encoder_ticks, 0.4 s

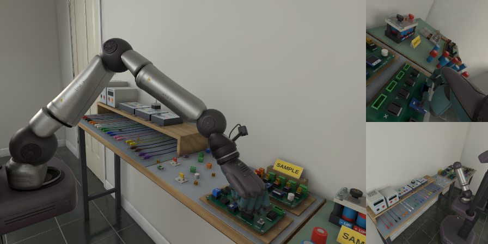R joints 17 42 -45 88 14 28 37, 433 -474 32, 11 0 -99, -1 -100 0, 8, tips 18 31 107, 18 63 108, 7 44 64, -10 42 57, -22 41 52. Torso joints 536. Base. Camera -24 -720 375, 65 72 -24, 75 -66 6
2240,2521,1538,3052,2204,2363,2465,8,18,31,107,18,63,108,7,44,64,-10,42,57,-22,41,52,536,0,0,2048

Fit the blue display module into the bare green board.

2240,2523,1539,3056,2206,2357,2465,0,18,34,105,19,59,106,7,44,65,-10,42,57,-21,41,52,536,0,0,2048
